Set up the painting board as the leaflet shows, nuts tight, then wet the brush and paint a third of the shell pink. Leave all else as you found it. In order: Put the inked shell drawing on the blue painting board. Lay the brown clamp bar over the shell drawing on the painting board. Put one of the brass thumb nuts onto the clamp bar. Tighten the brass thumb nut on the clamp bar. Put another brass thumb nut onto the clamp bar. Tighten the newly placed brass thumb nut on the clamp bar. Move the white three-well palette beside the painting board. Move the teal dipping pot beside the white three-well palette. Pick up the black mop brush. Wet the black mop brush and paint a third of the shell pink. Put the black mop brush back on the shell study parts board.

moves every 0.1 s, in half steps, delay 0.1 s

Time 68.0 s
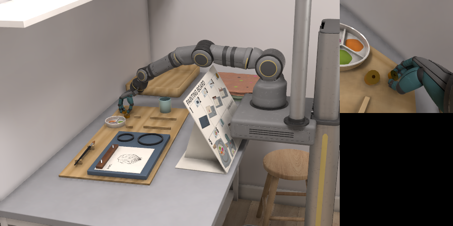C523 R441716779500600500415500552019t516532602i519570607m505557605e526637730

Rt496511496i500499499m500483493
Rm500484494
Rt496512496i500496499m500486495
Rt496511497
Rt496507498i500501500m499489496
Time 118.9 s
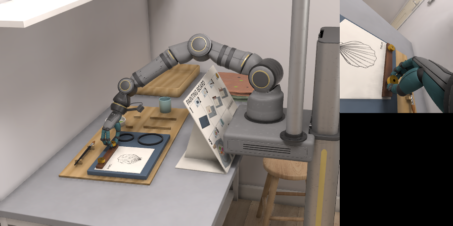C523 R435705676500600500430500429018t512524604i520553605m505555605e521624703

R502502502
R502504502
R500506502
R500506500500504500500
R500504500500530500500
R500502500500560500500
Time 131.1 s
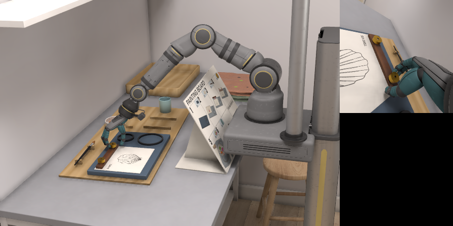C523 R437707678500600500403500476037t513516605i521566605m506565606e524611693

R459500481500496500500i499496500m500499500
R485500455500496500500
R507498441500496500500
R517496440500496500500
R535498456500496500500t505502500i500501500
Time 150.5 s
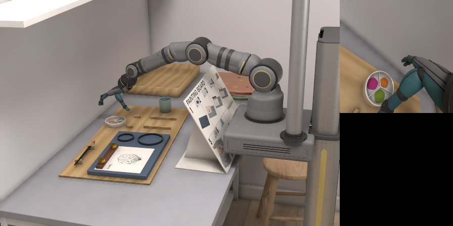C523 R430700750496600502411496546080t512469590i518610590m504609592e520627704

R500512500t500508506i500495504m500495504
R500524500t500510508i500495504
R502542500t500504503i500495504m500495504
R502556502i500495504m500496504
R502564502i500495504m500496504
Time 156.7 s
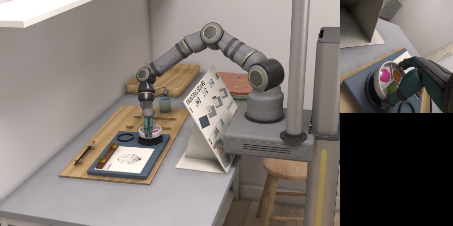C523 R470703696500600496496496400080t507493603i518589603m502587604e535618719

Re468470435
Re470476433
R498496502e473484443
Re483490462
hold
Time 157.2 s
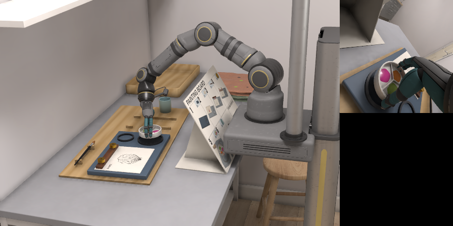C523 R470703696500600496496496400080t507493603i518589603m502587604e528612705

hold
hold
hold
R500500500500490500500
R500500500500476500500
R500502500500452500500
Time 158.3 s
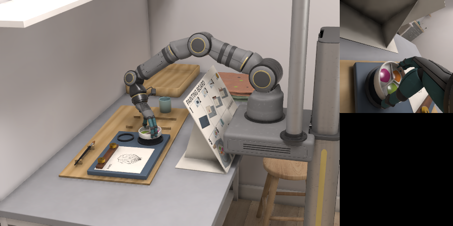C523 R469704696500600497552497415080t507493603i518589603m502587604e520623701

R500510500500412500500
R500512498500426500500
R500512500500448500500
R500510500500468500500
hold
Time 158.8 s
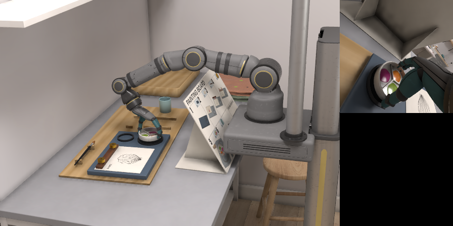C523 R469707695502600497586497449080t507493603i518589603m502587604e516633695

hold
hold
hold
R500502502502500500500
R500504502504500500500
R500508502
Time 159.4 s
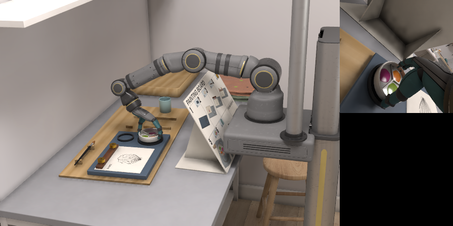C523 R469708696502600498587497451080t507493603i518589603m502587604e515633694

R500512502
R500512502502500500500
R500510500
hold
hold
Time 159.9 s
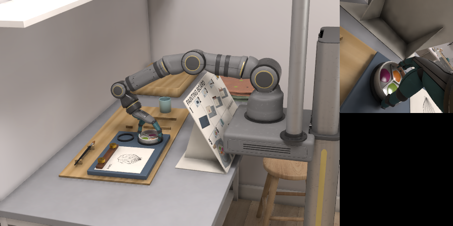C523 R469710696502600499587498451080t507493603i518589603m502587604e515635694

hold
Rt500512501i499489502m500490500
R502504502t499500500i500500501m500499500
Rt500499500i500501500m500501500
R502502502t500498500i500500499
Rt500498500i500500499m500501501
Rt500498499i500502498m500502500
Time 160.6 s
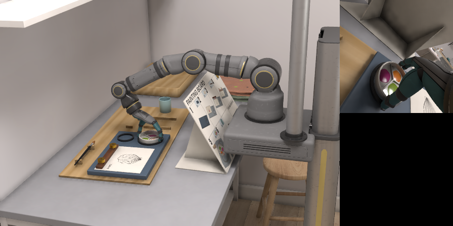C523 R469710696502600499587498451080t507490603i519591602m502590603e515634694

Rt502491496i500512493m501510496
Rt504488494i499514491m501511495
R500500500t504492496i499510494m501507497
Rt502498499i499503499m501501500
Rt502501500i500499502m500498501
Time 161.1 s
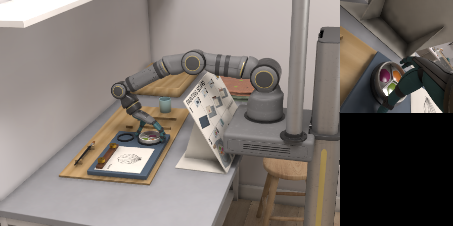C523 R469710696502600499587498451080t510479598i518604594m503600600e515635694

Rt502501500i500497503
Ri500496503
Ri500496503
Rt501501500i500495503
hold
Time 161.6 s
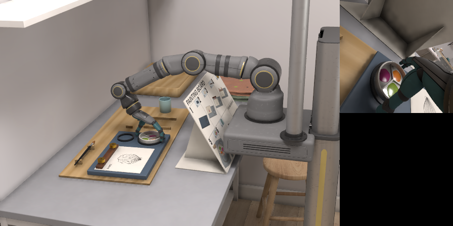C523 R469710696502600499587498451080t512481598i518601597m503598600e515635694

R502494502t501500500i500498501
R502486502
R500470504500504502500
R501454508500508502500t499500500
R505440522500524502500
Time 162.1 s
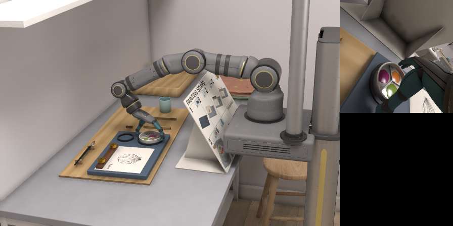C523 R469708696502600499587498450080t513481599i518597599m503598600e516632694

R509436541500544502500
R511440563502568502500
R516452585502588502500
R518468599502602502500e550450563
R521480608500610502500e552456562
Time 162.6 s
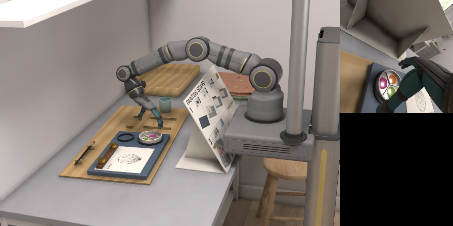C523 R471697706500600500561500421080t512481599i518597599m503598600e523621704

R520488614500612502500
R520492616498614500500
R520494618498614500500
R522496618500614500500
R522498618500614500500
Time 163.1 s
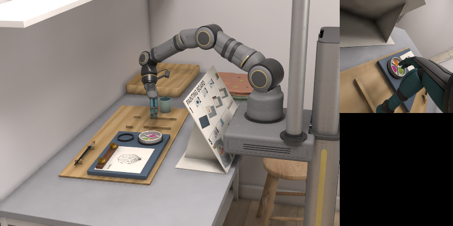C523 R474695726500600500496500400080t512481599i518597599m503598600e531616713

R522500620500614500500
R522502622500612502500
R523504624500612502500
R523504626502612502500
R523504626502614500500
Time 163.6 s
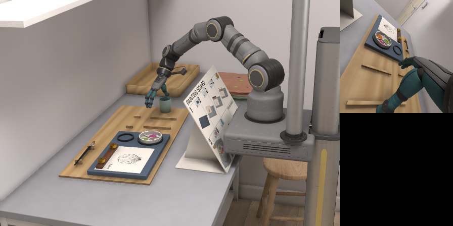C523 R479695753500600500421500439080t512481599i518597599m503598600e543610720

R521504624502612500500e512488503
R520504618500608500500e504494498
R516504603500592502500
R513504579502572502500
R508502551502546500500
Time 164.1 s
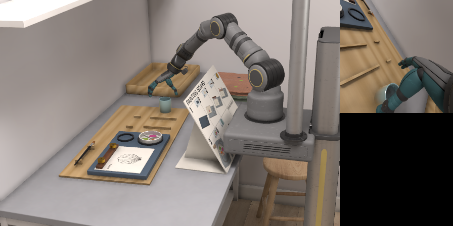C523 R483696776500600499400500507080t512481599i518597599m503598600e544609721

R503502526502524500500
hold
hold
hold
hold
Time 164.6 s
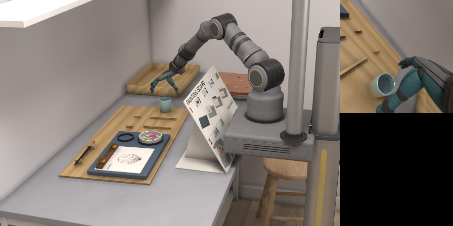C523 R484696781500600500403500522080t512481599i518597599m503598600e544609720

hold
hold
R500500498
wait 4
Rt500501501i500499501m500499500
Rt500503502i501496503m501497502
Rt500506503i502493504m502494503
Rt501508504i502493504m502493504
Rm501494503
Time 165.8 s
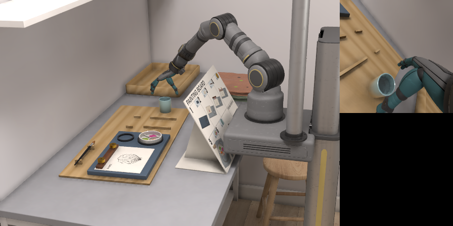C523 R484696781500600500403500522080t512485601i519593602m504594603e544609720

Rt500503502
hold
hold
R500508500t500504501i500497501m500496500
R500518500t500505501i500495501m500494500
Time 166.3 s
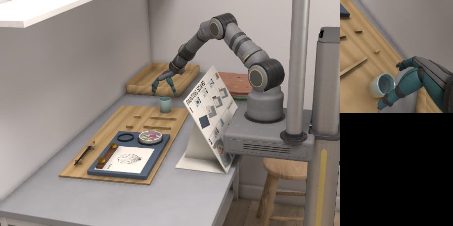C523 R484696781500600500403500522080t512490603i520589604m505589605e544609720

R500532500t500507501
R500544500t500504501m500499501
R500548500t500511501i500496501m500496500
R500546500t500501500i500497500m500497500
R500534502500502500500t500506501i500496501m500496500
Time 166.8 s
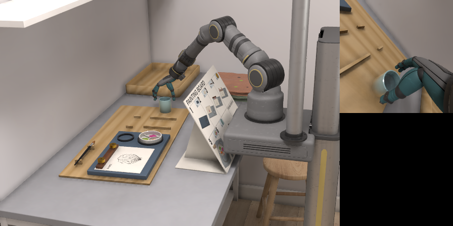C523 R484704781500600500403500522068t513501605i520582606m505582605e544613723

R500522500t500496499i500500499m501500500
R500512500
Rm500501500
hold
hold
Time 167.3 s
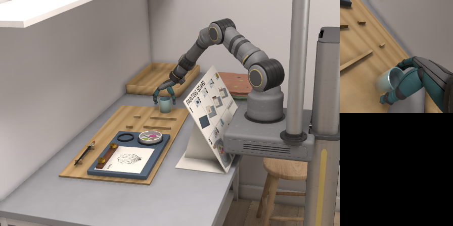C523 R484707781500600500403500523072t513497604i520582605m505582605e543614724

Rt500504500i500495500m500497500
Rt500510500i500493500m500492500
Rt500506500i500493500m500489500
Rt500506500i500493500m500495500
Rt500505500m500495500
Rt500509500i500495500
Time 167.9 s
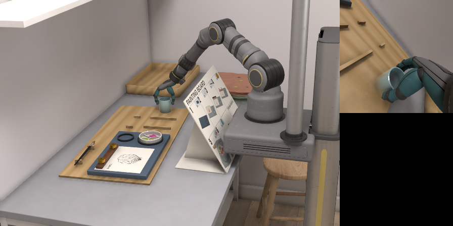C523 R484707781500600500403500523054t513506604i520572605m505573605e543614724

Rt501519498i500491500m500491498
Rt501522497i499489500m500490498
Rt501518498i499491500m500492499
Rt501514499
Rt501510500i500494500m500494500
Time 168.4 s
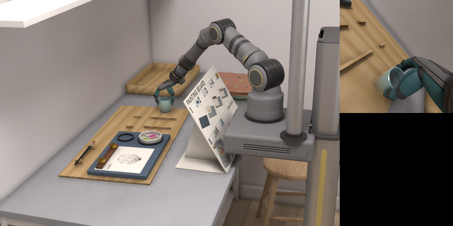C523 R484707781500600500403500523049t512509604i520571605m505571605e543614724

R500496500t501508500i500495500m500496500
R500492500t501506500i500496500m500497500
R498478498
R495460493t500508499m500496499
R487444477500496500500t500510499i499495500m500495499
R479436458500492500500t500511499i499494500
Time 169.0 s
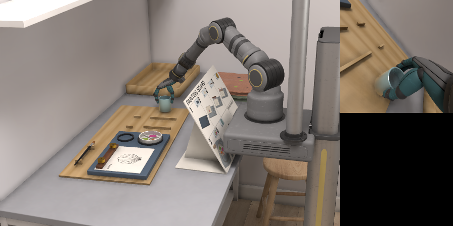C523 R484704780500600500403500523050t513508605i520571605m505571605e544611722

R468446433500486500500t501510500
R457460410500478500500t501508500i500495500m500496500
R449478393500472500500i500496500
R444490386500468500500
R442496382500468498500t500510499i499495499m500496499
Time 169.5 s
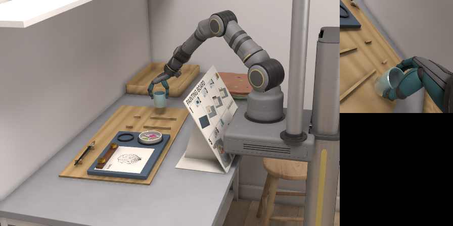C523 R476695765500600500401500511050t513508605i520570606m505571606e543604715

R442498380500468498500e477488462
R442498380500466500500e475490463
R442498380500466500500t500509499
R442498382498466500500t500507500i500496501m500497500
R442498382498466500500t500505500i500497501m500498500
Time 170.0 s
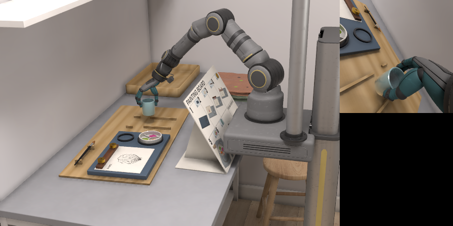C523 R464695742500600501401500488050t513508604i520570605m505571605e538602707

R442498382498466500500t500504500i500497500
R442500380500466500500t500506500
R444500382500468500500t501511499i499494499m500495499
R444502384500468500500t501512499
R449508395500472500500
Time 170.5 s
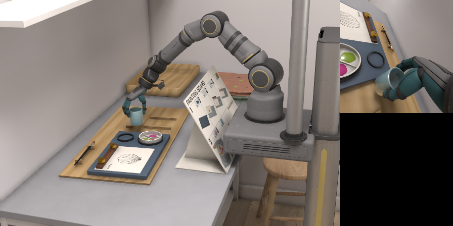C523 R453695718501600500406501465050t513508604i520570605m505571605e533603701

R455516411500474500500t500509499i500495500
R468520433498482500500t500507500i500496500m501497500
R479518456498488502500t500505500i500497500m501498500
R489512477t500504500
hold
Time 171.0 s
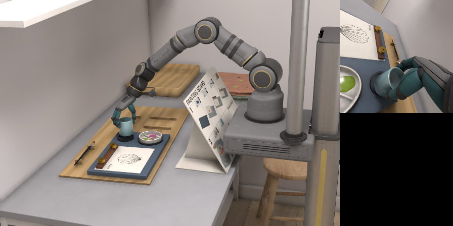C523 R445698703501600500412501452051t513508604i520571605m506571606e528607698

Rt500507500m500497499
R500498500t501508500i499496500m500496499
Rt501509500
hold
Ri500495500
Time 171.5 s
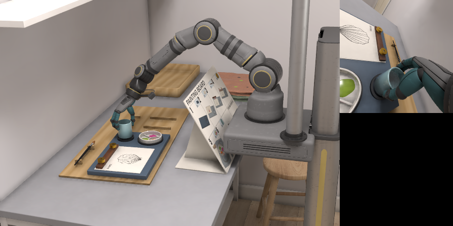C523 R445699702500600500413500452050t513508605i520571605m506571605e528608698

Rt500510499
R502496502m500495499
hold
hold
R500498502t500508500m500496500
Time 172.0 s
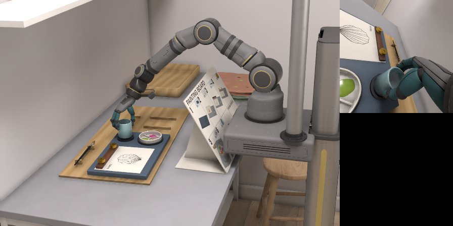C523 R445699702500600500413500452050t513508605i520571605m506571605e528607698

Rt500507500i499496500m500497500
Rt501506500
Rt501507500
R500500502t501510499i499495499m500496499
R500502502i499495500m500495499
